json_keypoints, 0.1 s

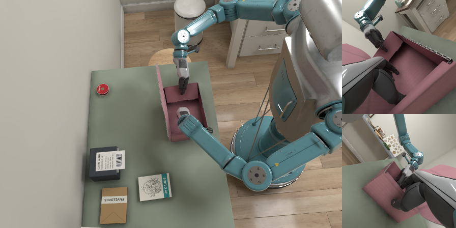R 550 -107 57, 18 39 -90, -6 92 38, 13, tips 15 31 124, 15 74 125, 7 44 70. L 563 47 17, 16 1 -99, -8 100 -1, 48, tips 13 -3 124, 14 -88 125, 6 -44 73. Base. Camera 603 563 1143, 0 -45 -89, -100 8 -4
{"right": {"points": [528.6, -154.1, 165.4, 551.0, -122.7, 50.6, 548.9, -92.1, 63.3], "thumb": [14.8, 30.6, 124.0], "index": [14.9, 73.7, 125.5], "middle": [6.5, 43.7, 70.3]}, "left": {"points": [544.4, 46.6, 135.1, 560.4, 81.5, 16.4, 565.9, 13.5, 16.8], "thumb": [13.1, -2.9, 124.1], "index": [13.7, -88.5, 125.2], "middle": [6.3, -43.7, 73.2]}, "base": [0.0, 0.0, 0.000]}

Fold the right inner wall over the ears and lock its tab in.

{"right": {"points": [530.6, -151.8, 152.0, 551.4, -112.6, 40.1, 550.1, -94.0, 48.2], "thumb": [15.9, 36.0, 122.8], "index": [15.7, 69.7, 124.5], "middle": [6.5, 43.9, 71.9]}, "left": {"points": [544.5, 49.2, 119.3, 559.0, 85.1, 0.4, 564.2, 15.2, 0.6], "thumb": [14.9, -2.1, 124.4], "index": [15.0, -91.1, 125.3], "middle": [6.3, -43.7, 73.3]}}
